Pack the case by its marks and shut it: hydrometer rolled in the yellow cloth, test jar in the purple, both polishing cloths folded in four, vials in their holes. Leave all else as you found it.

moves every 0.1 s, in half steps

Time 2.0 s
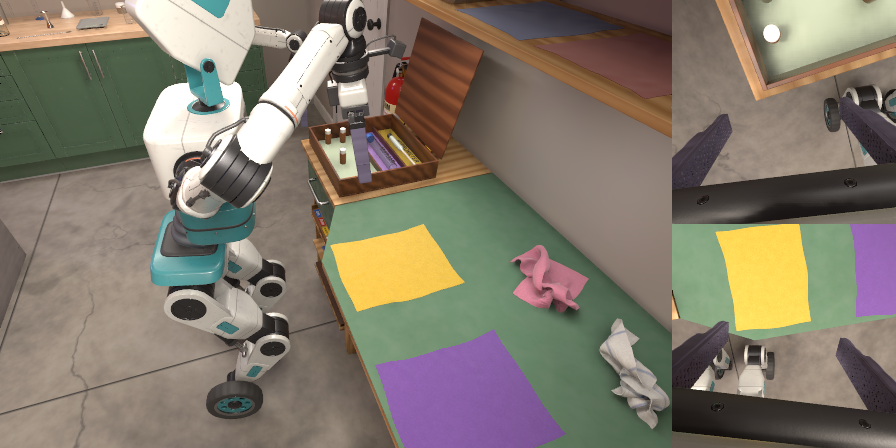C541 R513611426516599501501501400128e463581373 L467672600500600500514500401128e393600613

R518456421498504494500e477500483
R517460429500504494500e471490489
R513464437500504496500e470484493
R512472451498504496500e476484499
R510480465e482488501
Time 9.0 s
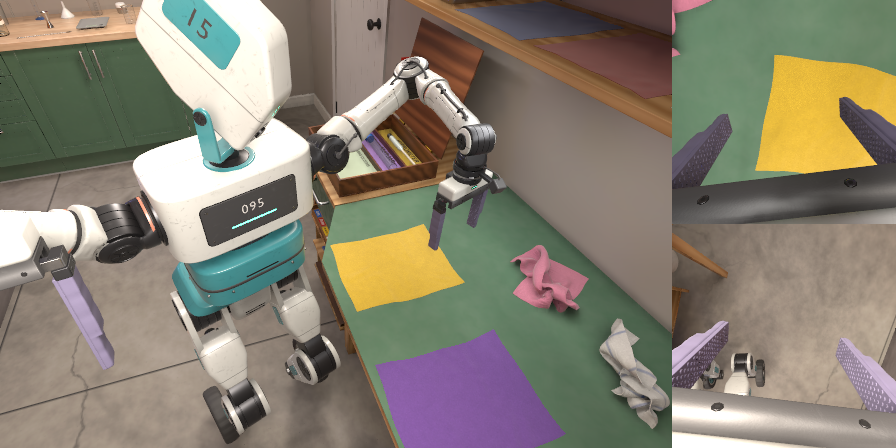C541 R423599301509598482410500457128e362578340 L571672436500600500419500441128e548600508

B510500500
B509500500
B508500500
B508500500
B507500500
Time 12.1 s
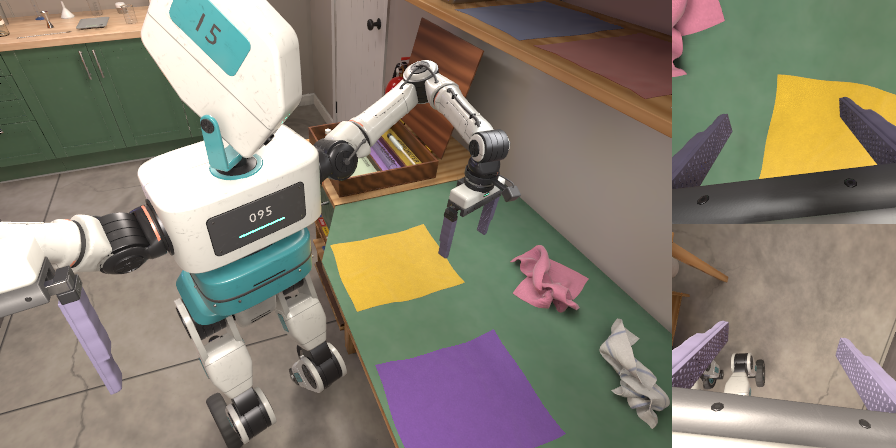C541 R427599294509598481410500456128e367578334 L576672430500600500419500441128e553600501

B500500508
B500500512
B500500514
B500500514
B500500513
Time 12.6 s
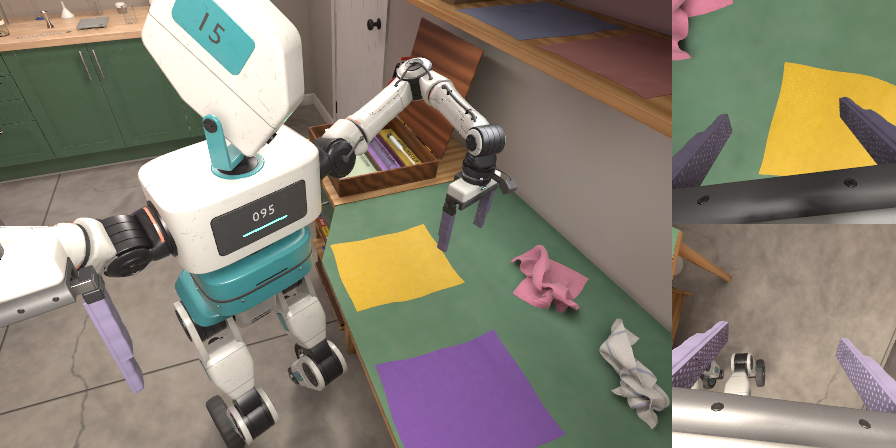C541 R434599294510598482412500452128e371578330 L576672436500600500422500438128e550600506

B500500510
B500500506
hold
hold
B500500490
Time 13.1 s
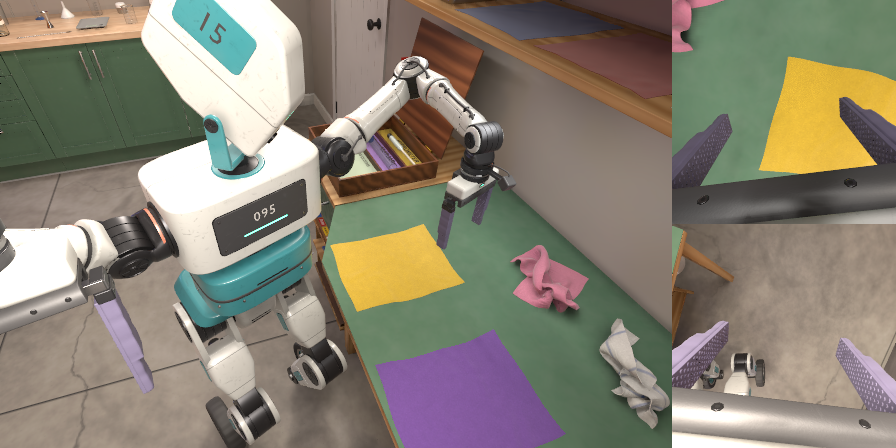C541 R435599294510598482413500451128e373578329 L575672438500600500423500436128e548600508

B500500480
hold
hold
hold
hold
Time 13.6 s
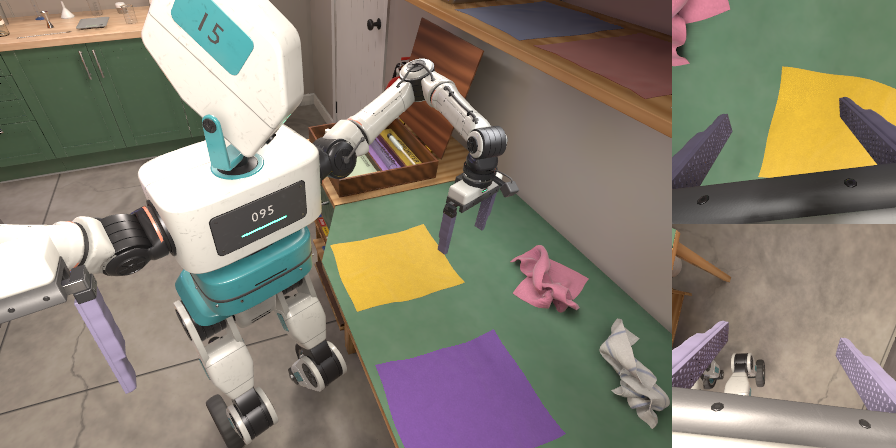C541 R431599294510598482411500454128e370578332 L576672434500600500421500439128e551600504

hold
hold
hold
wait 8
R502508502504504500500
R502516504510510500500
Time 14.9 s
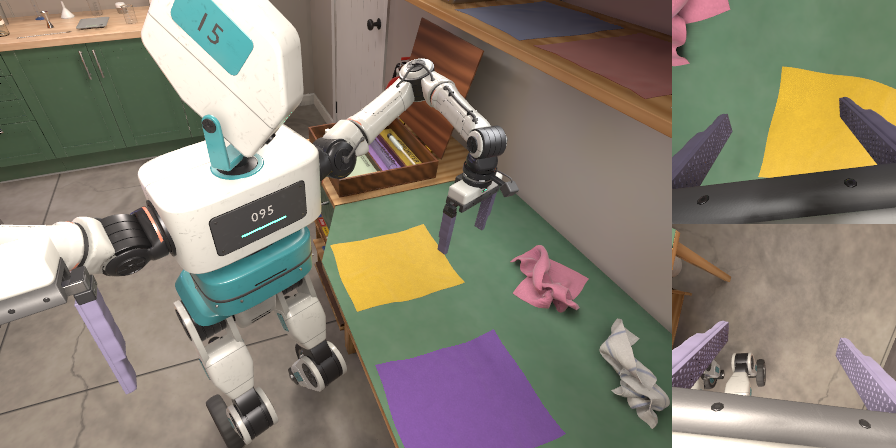C541 R431599294510598482411500454128e370578331 L576672434500600500421500439128e551600505

R504524504516514499500
R504528504520518497500
R506532504522520497500
R506534506522520497500
R506534508522520499500
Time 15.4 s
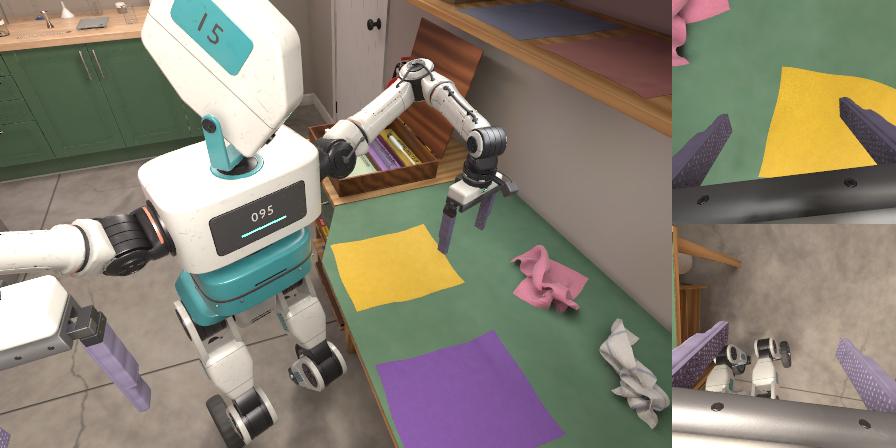C541 R432607296510600499405509472128e371581328 L576672434500600500421500439128e551600505

R506534508522522499500e502508492
R508534506524522497500
R508534506524522497500
R508534506522520497500
R508532506522520497500
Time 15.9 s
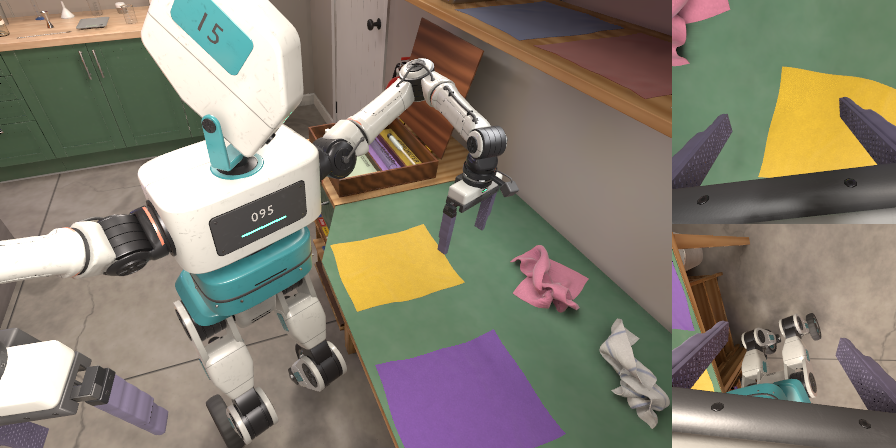C541 R435617297513597519401515494128e371585325 L576672433500600500421500439128e551600505

R508532508524522499500
R508534506524522499500
R508534504522522497500
R508532506522520497500
R508530506522520497500
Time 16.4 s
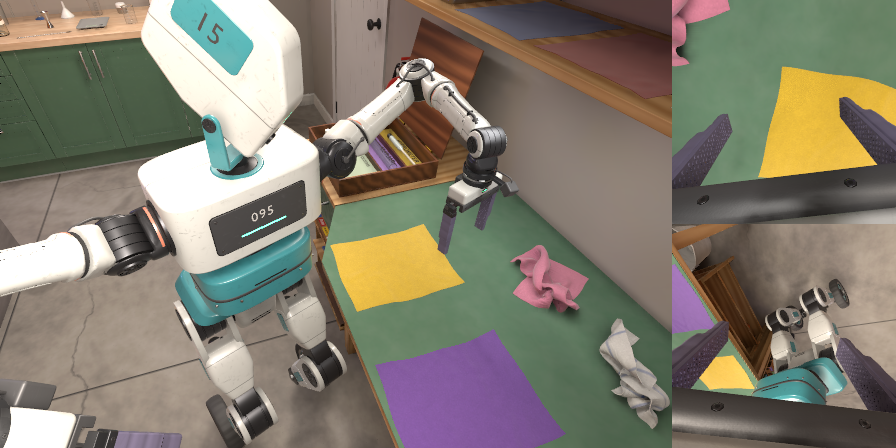C541 R437626299521591536403515518128e370591321 L576672433500600500421500439128e551600505

R510532504524522497500e494516494
R510532504524522499500e494518494
R510530504522522497500e490522492
R510530504522522497500
R510532504522520497500
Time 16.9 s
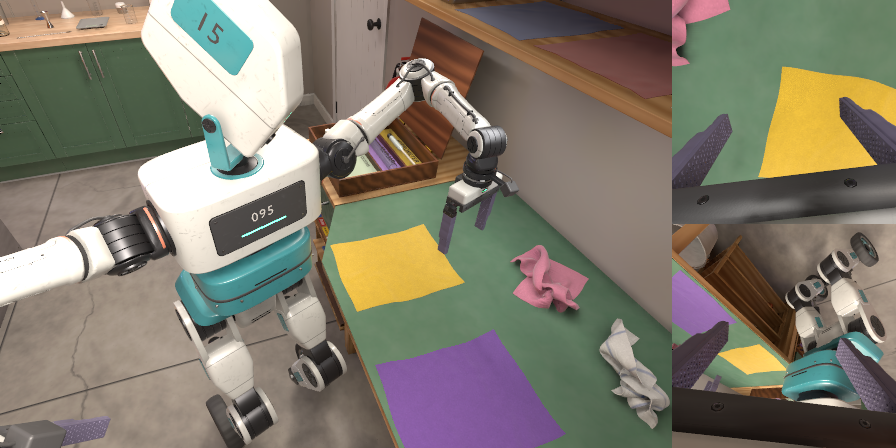C541 R439633300531582549408511539128e368596320 L576672433500600500421500439128e551600505

R510530504522520497500e487540489
R510530504522520499500e486538493
R508528504520520499500
R508522502518516497500
R506516502514512497500e490524498
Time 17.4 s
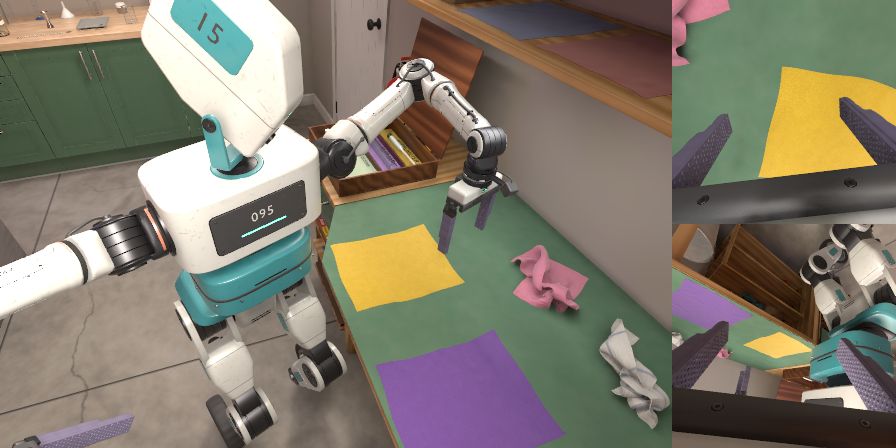C541 R442642301543569558418502558128e364604318 L576672434500600500421500439128e551600505

R504512500508508500500e492520498
R502506500504504500500
hold
hold
B496500500
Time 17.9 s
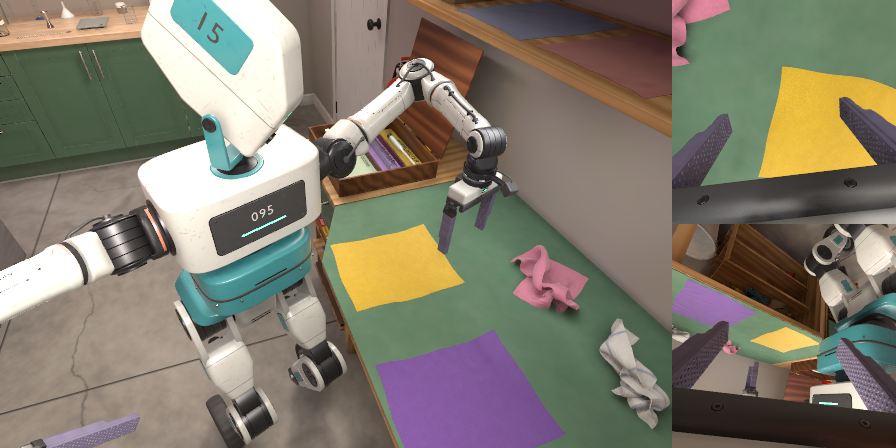C541 R443644301545567559421500561128e364607318 L576672434500600500421500439128e551600505

B483500500
R498498502 B467500500
B458500500
B458500500
B469500500
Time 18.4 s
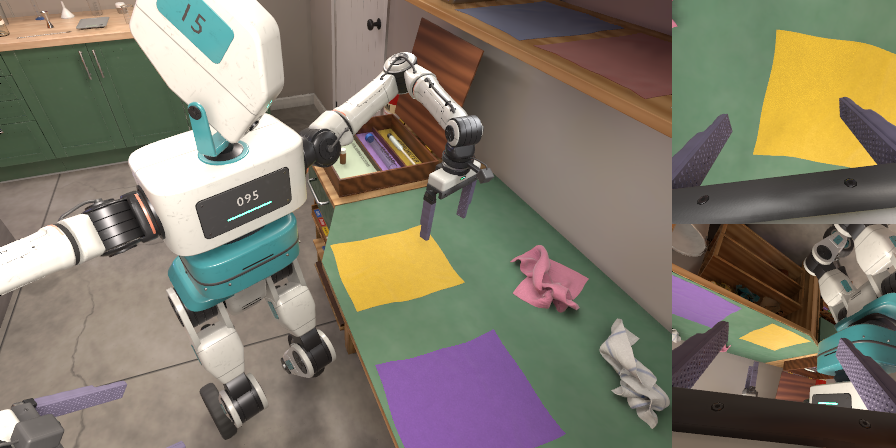C541 R432643314545567559421500561128e353607331 L565672447500600500421500439128e541600518

B485500500
B498500504
B503500513
B502500523
B500500533
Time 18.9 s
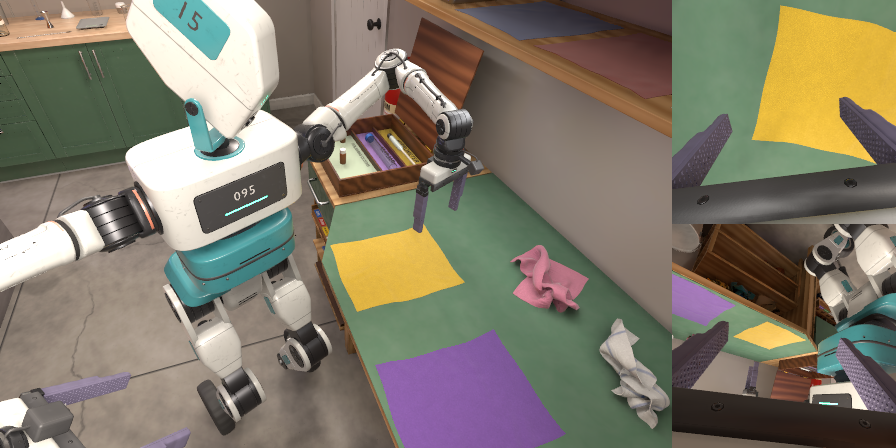C541 R435644317543567561418500558128e355607331 L563672454500600500423500436128e536600525

L500500502 B500500542
R502500500 L500500502 B500500550
B500500557
B499500564
L500500502 B499500569
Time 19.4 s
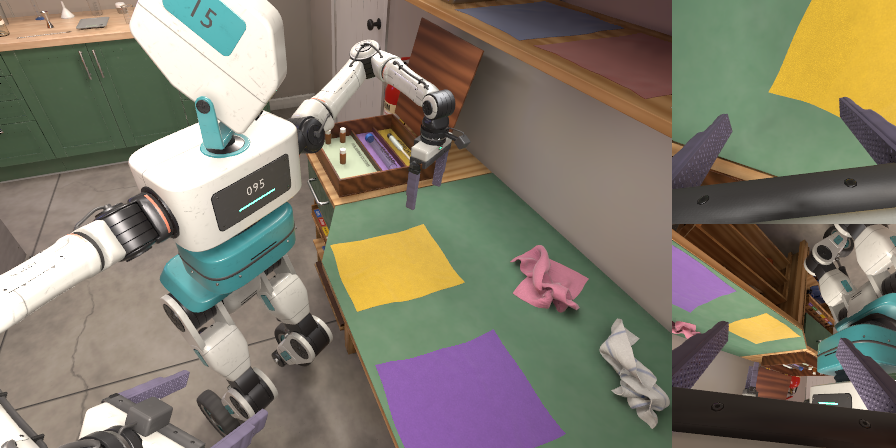C541 R461644321530567568408500540128e380607319 L559672481500600500437500422128e518600544

R502500500 B500500574
B500500577
L500500500 B500500579
B500500579
B500500578
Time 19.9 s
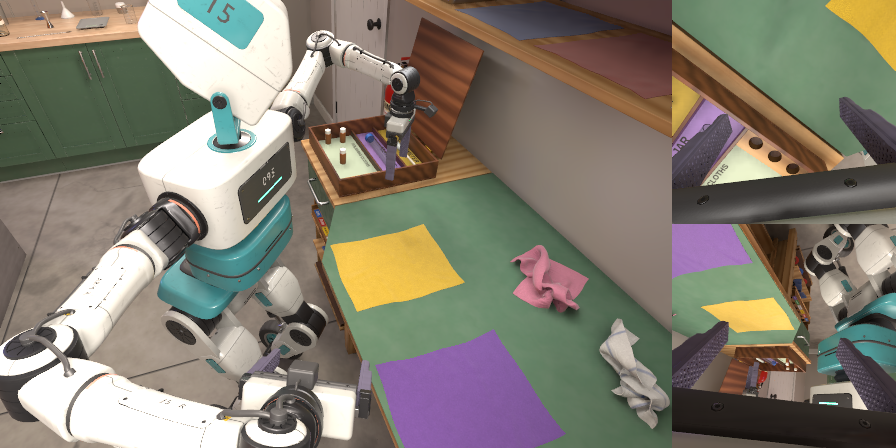C541 R493643334511567574401500515128e419607310 L545672515500600500460500408128e485600566

B500500576
B500500573
B500500569
B500500563
R498500500 B500500556
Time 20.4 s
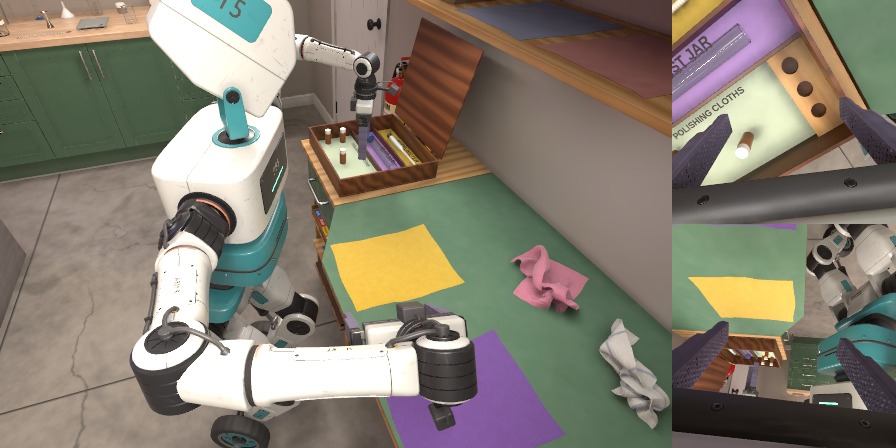C541 R523644358488567574401500484128e456607313 L519672546500600500489500401128e450600577

B500500549
B500500541
R500500498 L500500498 B500500531
L502500498 B500500521
B500500512
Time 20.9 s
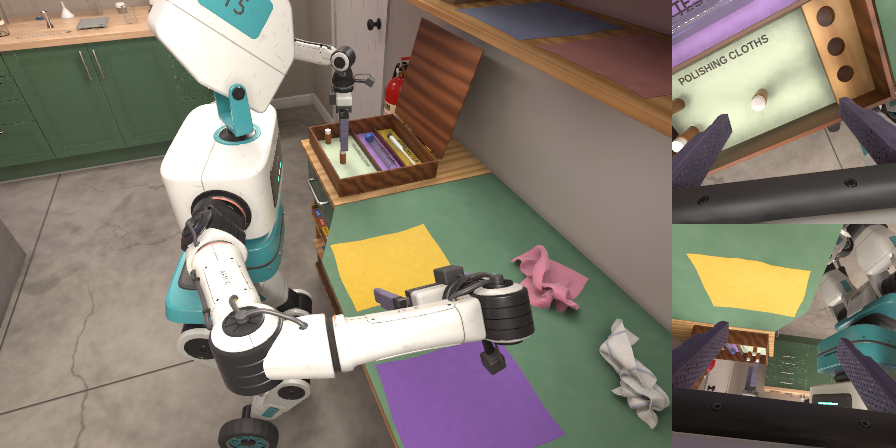C541 R534643373478567571404500471128e475607318 L504672558500600500503500400128e431600579

R500500498 B504500504
L500500500 B514500500
B525500499
B528500500
L502502500 B520500500
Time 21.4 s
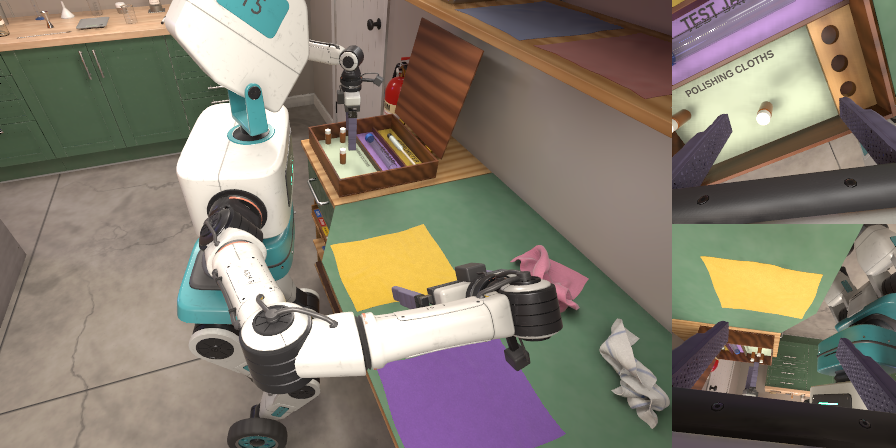C541 R544644373478567571405500470128e484607318 L512672559500600500504500400128e440600579

hold
hold
hold
hold
hold
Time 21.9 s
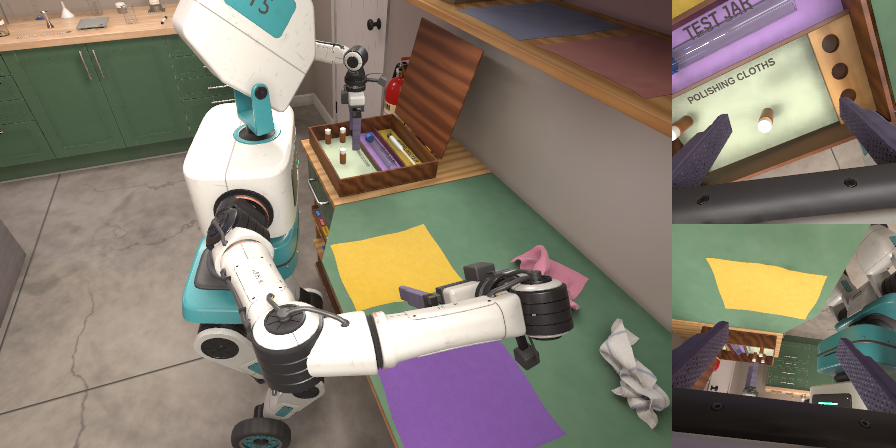C541 R545644374478567571405500470128e486607318 L514672559500600500504500400128e441600579

hold
L506502508500506500495
L515504515502514500486
L521506523502522498500
L525506529502526498481
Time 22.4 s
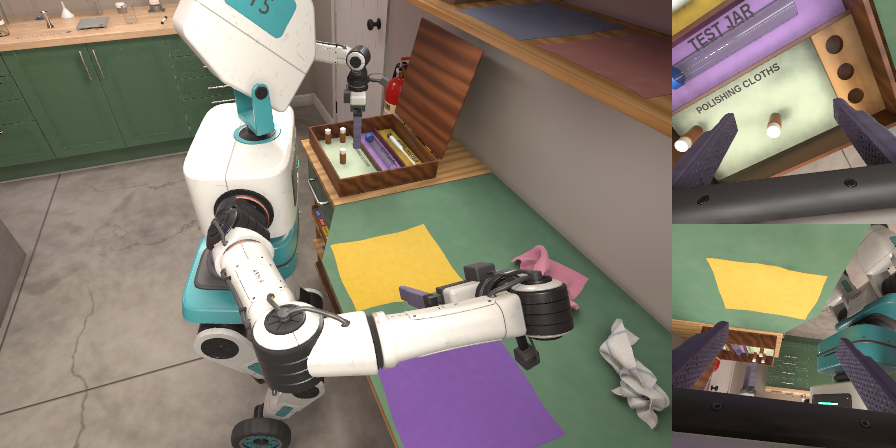C541 R545644374478567571405500470128e486607318 L516673562501600501494501400114e443602580

L527508531502528498500
L530508533502530498490
L532508535504532498500
L532508535504532498490
L532508535504532498500
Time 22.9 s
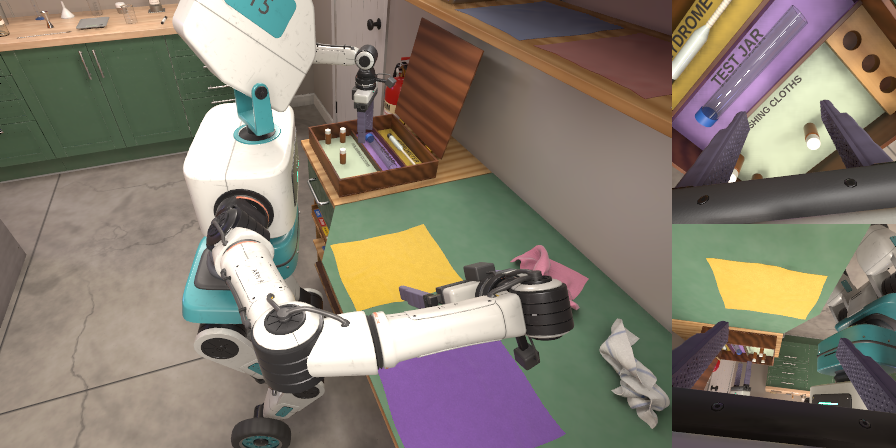C541 R545643374478567571405500470128e486607318 L524675571503600502466503406084e449609582

L532508535502532496489
L534508534502532496500
L534508534504532498490
L532508535504532498500
L532506535504532496490
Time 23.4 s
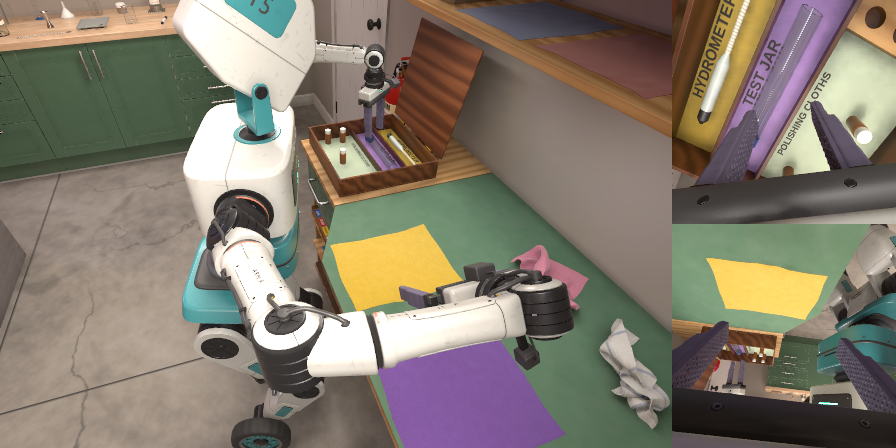C541 R545644373478567571405500470128e486607318 L533677580505600503439506421063e454607582

L534508534504532496500
L534508532502532498490
L531508531502532498500
L529510531504532496493
L534516536504532496500
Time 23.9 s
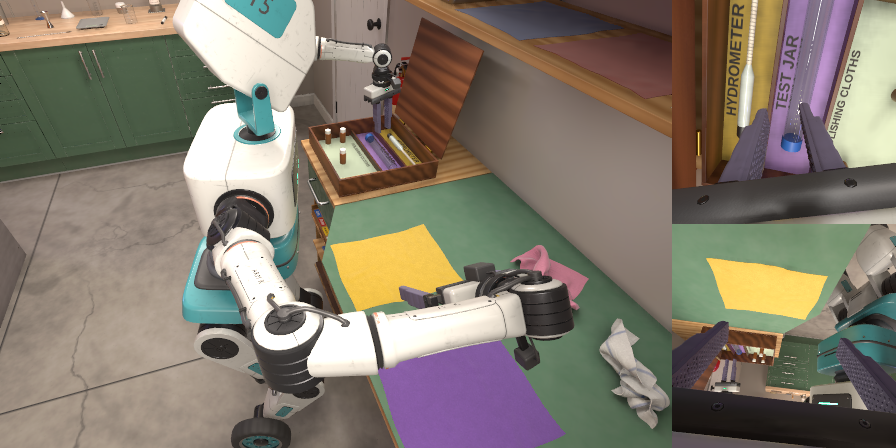C541 R545644373478567571405500470128e486607318 L541679589508600503420509441036e461604580

L540520540504532498500
L540526538502528500500
L538530534502524500500
L531528529502518500500
L523520519502512498500
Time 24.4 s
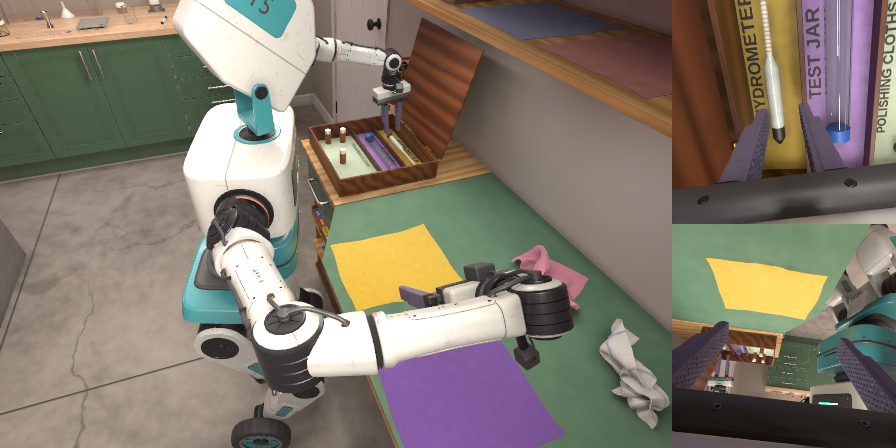C541 R545644374478567571405500470128e486607318 L552687599509600503407510465036e475604577

L510510510502506498500
hold
hold
hold
L500506500
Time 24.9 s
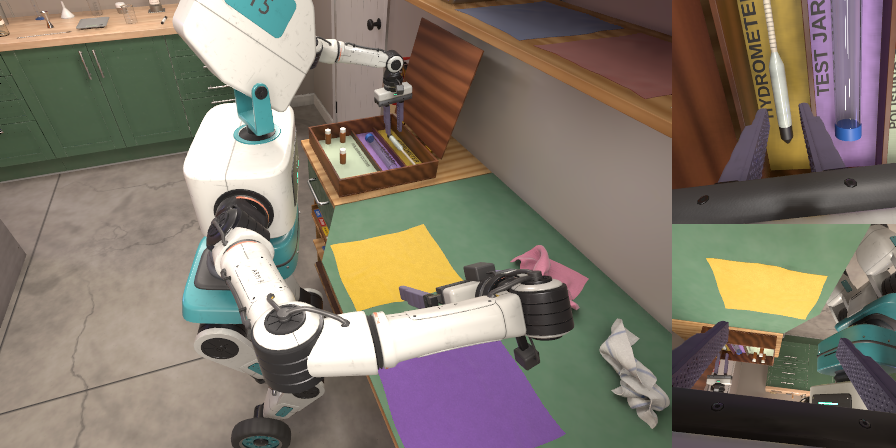C541 R545643374478567571405500470128e486607318 L553688600510599503406511468036e476605576

L502514502
L504522502
L504526502
L504530500
L504532500
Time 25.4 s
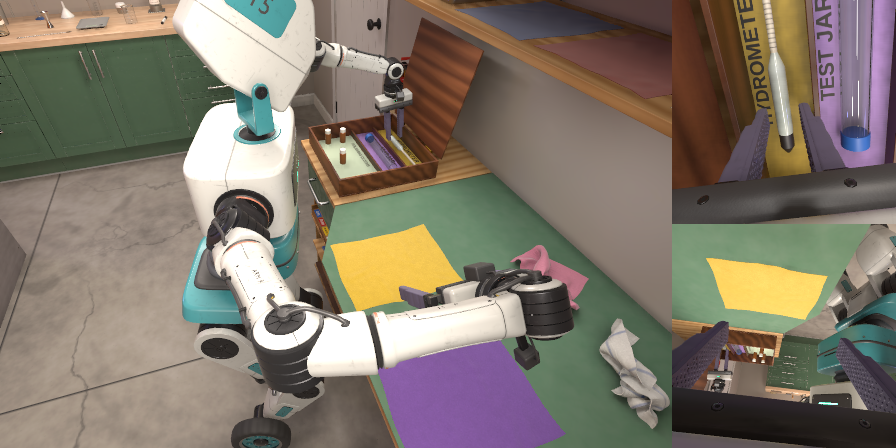C541 R545643374478567571405500470128e486607318 L554695601510599503406511468036e478607576

L504528502
L502524502
L502518502
L502512500
L502506500
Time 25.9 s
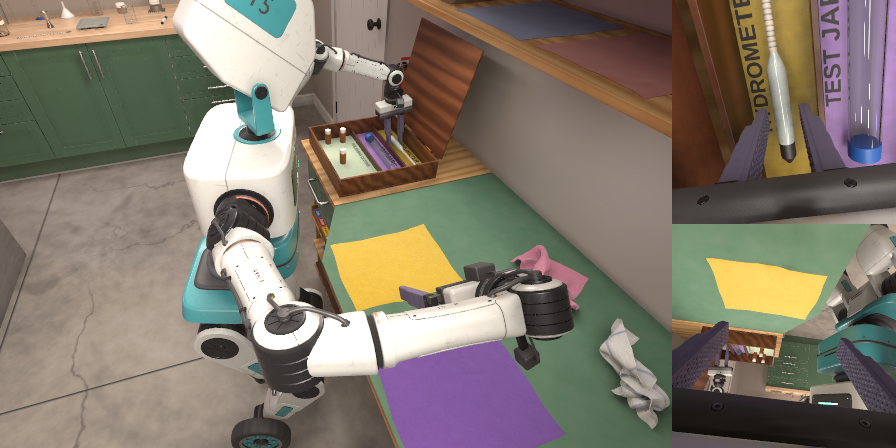C541 R545643374478567571405500470128e486607318 L554700601510599503406511468036e480609576

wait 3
L498500500500500502497
hold
L500500500
hold
hold
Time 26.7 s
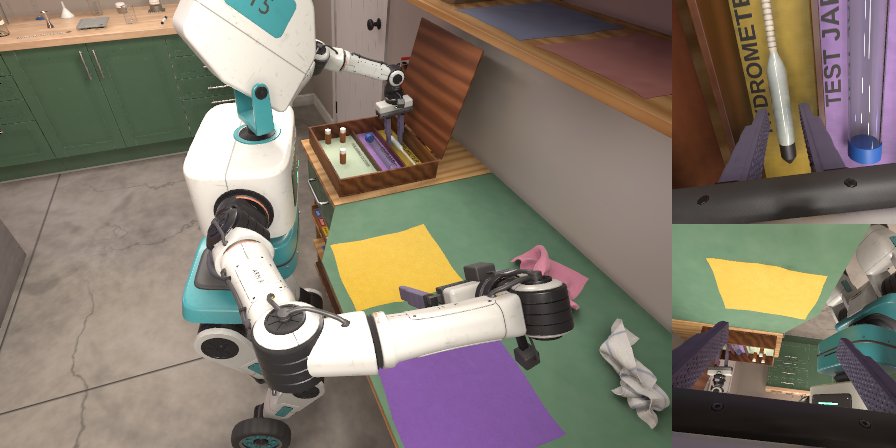C541 R545643374478567571405500470128e486607318 L554700601509600503406510468036e481609576

hold
hold
L500500500500500500497
hold
L500500500500500500497
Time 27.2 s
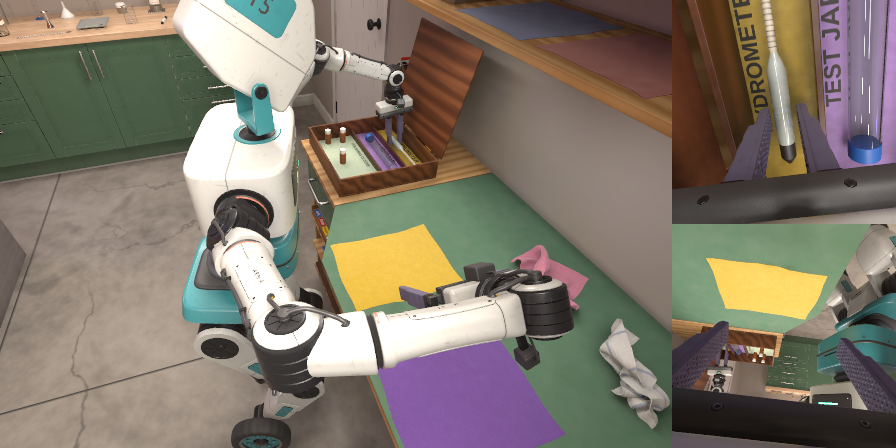C541 R545643374478567571405500470128e486607318 L554700601509600503406510468030e481609576

hold
L500500500500500500497
hold
L500500500500500500497
hold
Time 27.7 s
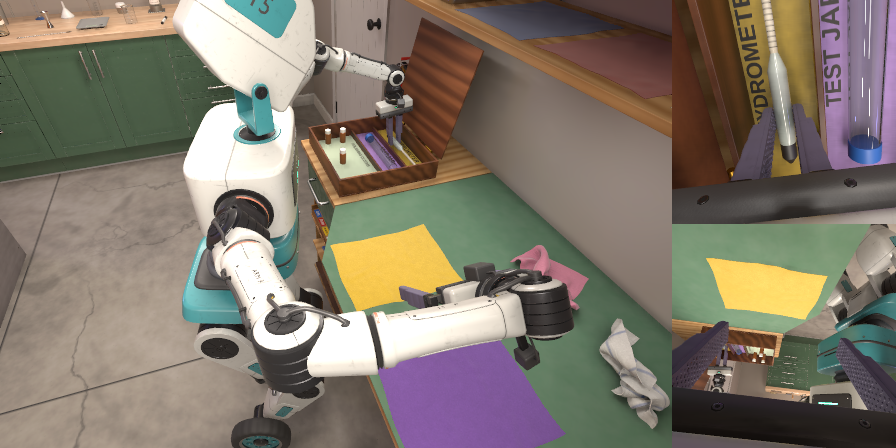C541 R545643374478567571405500470128e486607318 L555700601509600503406510468022e481609576

L500500500500500500497
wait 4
L498482500
L496464498
L490446492502502498500
L481438485
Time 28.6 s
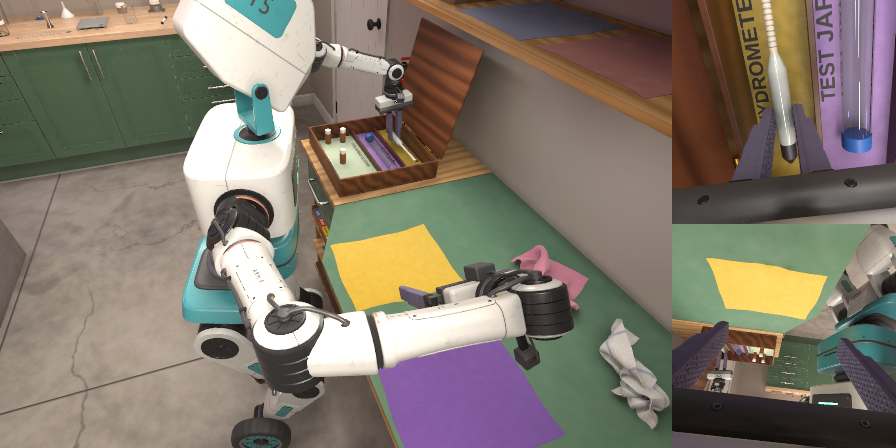C541 R545643374478567571405500470128e486607318 L554695601510599503406510468021e477607576

L475442475500500500500
L468454465498500502500
L460460458498500504500
L456462452
L454462448498500504500
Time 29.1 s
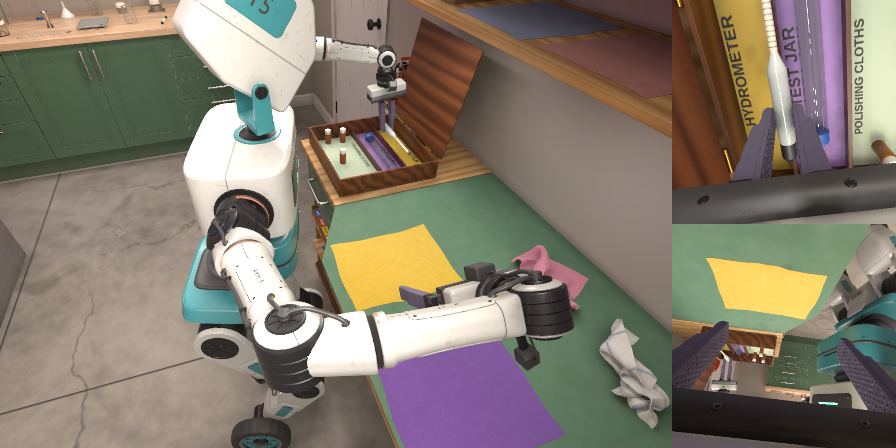C541 R545643374478567571405500470128e486607318 L545681592509600504406510469021e464604580

L454460448498498504500e458502508
L456458448498494506500e466502506
L455456446496490506500e474500503
L457454444496486506500e480492499
L461454446496484508500e486492499
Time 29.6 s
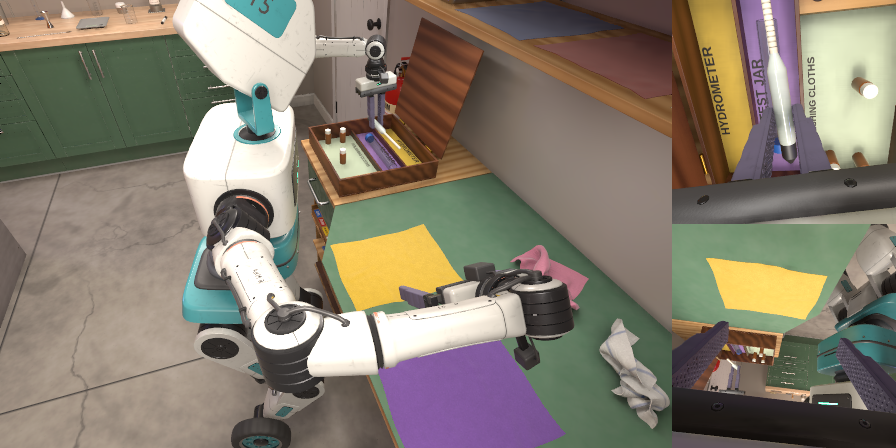C541 R545644374478567571405500470128e486607318 L532668576505600502408506462021e454605581

L466458452496486508500e492486496
L472466459496488506500
L479474469498492504500
L485482479498494504500
L491490488
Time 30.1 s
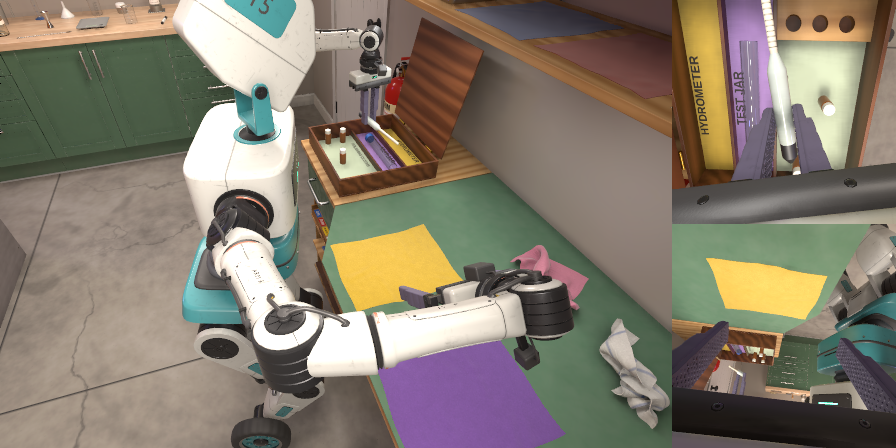C541 R545643374478567571405500470128e486607318 L526660566501600501412501453021e452602580

hold
hold
hold
L494510496500492500500
L484520491500484500500
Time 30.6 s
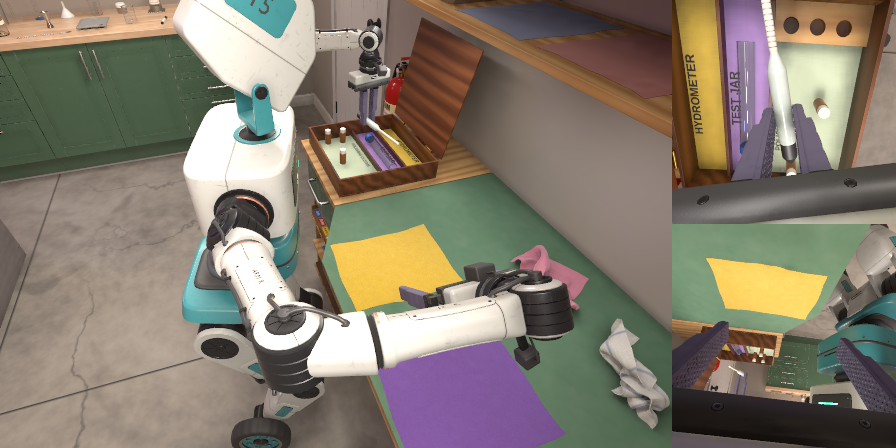C541 R545644373478567571405500470128e486607318 L524661565500600501414500449021e452603581

L473528487498478500500
L471532485498474500500e479548513
L469534485500474500500e476540509
L471532483500474500500e476528505
L473530479500474500500e474500499
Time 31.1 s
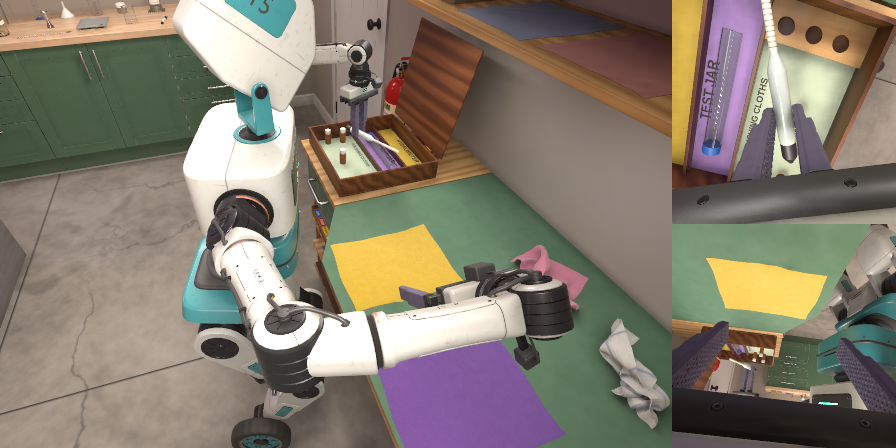C541 R545643374478567571405500470128e486607318 L517669561501600500427500432021e446614583

L473530475500470502500e476478495
L476526463498470502500
L484522447498476500500
L491514442500484500500
L498506450500490500500
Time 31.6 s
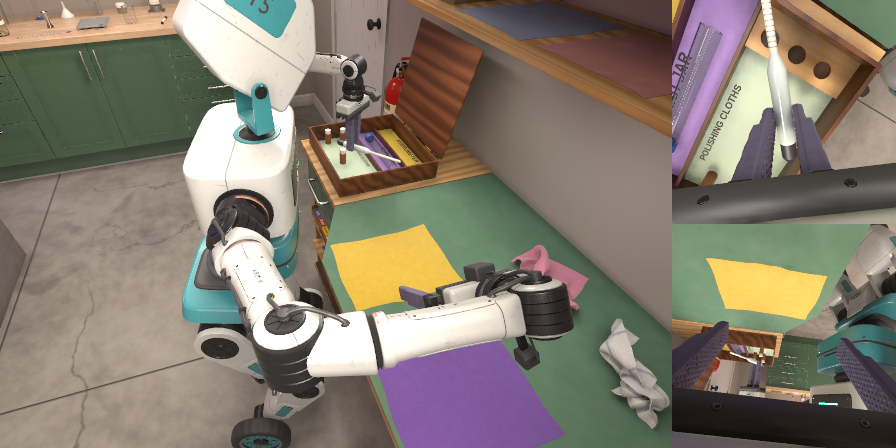C541 R545644373478567571405500470128e486607318 L512675548500600500446500416021e445613583

L502502458498494502500
L502500464498492502500
L504502464500490500500
L505498444500490500500e571564483
L506498424500488500500e579530480
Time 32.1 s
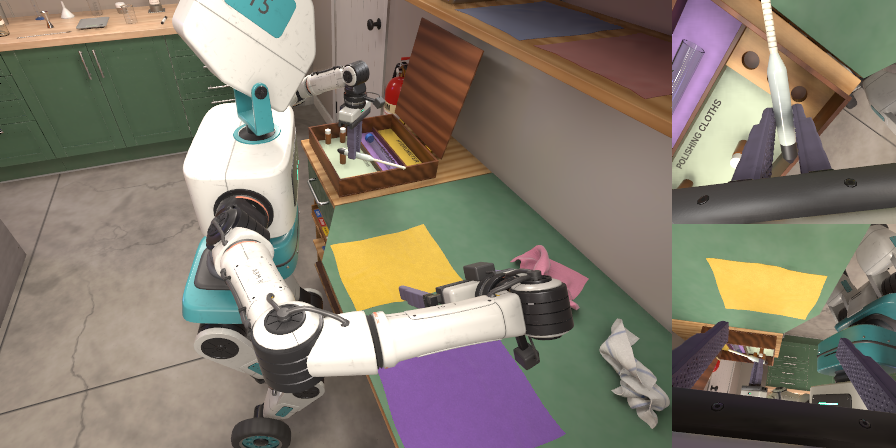C541 R545644374478567571405500470128e486607318 L513675535500600499453499412021e462640582

L508500418500486500500e583508476
L506500416500484500500e581500474
L506498414498484500500e583498468
L508498414498484500500e582492462
L508500416498484500500e578484458
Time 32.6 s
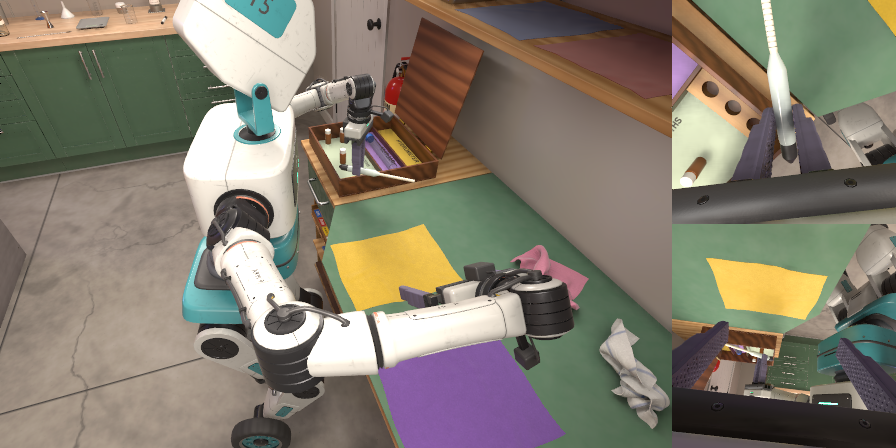C541 R545643374478567571405500470128e486607318 L515675511500600500467500406021e485640574

L510502415498482500500e574478457
L510502415498482500500e570468455
L512502415498480500500e564454453
L514504415498480500500e558448453
Re502502500 L514506415498480500500e554444447
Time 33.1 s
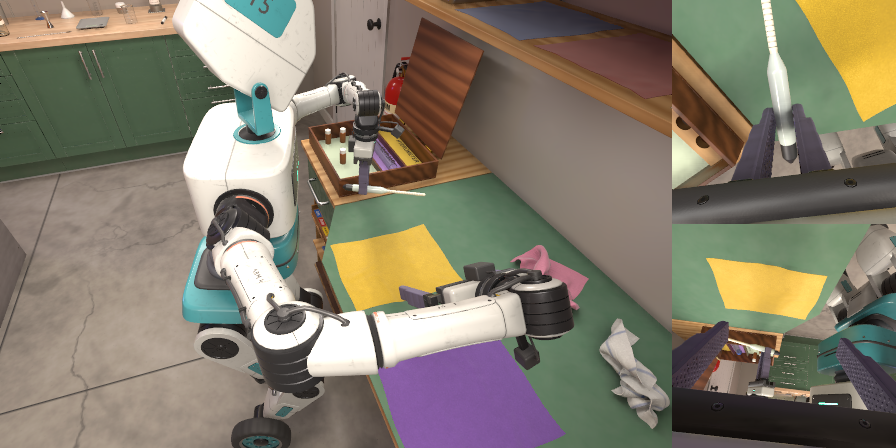C541 R545644374478567571405500470128e486607318 L518676488500600501484501401021e505630561

L514506415498480500500e551452440
L514504415498480500500e549474436
L514504417498480500500e547490426
L514506417498480498500e541494428
L514506415498480498500
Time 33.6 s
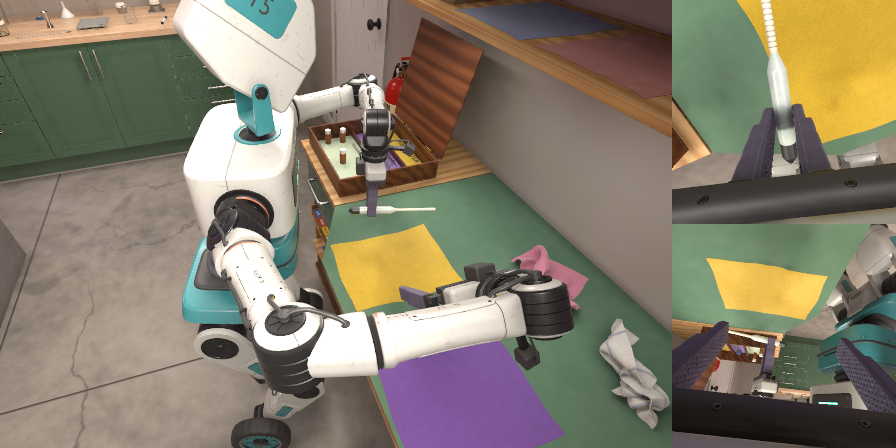C541 R545643374478567571405500470128e486608318 L522678465500600500504500400021e518623541

L516504415498480500500
L516504415498480500500
L514506417498480498500
L512510419498480498500
L512514423498482500500
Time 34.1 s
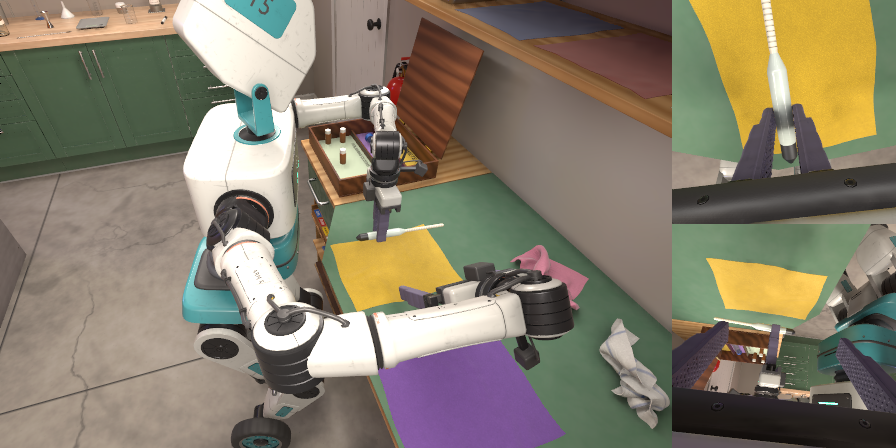C541 R545643374478567571405500470128e486607318 L527680442500600500523500403021e526622519

L511528427498486500500
L509540434498490498500
L505546444500492498500
L504544456
L503536468498496500500
